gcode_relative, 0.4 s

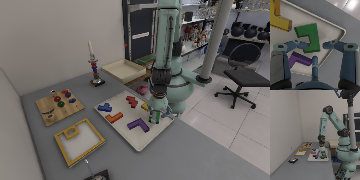R 285 156 30, 0 0 -100, 13 99 0, 46, tips 0 -31 133, 27 15 133, -27 15 133. Base. Camera 686 435 542, -55 -61 -57, -74 68 -2

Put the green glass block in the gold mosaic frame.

G91 G1 X0.0 Y-0.2 Z-14.2 A0.0 B0.0 C0.0 S46.0
